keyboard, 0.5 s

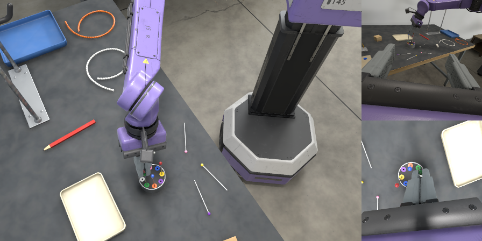R -83 674 268, -5 94 -34, -92 -17 -34, 6. L 468 511 282, -99 7 10, 10 1 100, 94. Camera 785, 1 86 51, 100 -1 0

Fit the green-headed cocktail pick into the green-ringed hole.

R> f4 x6
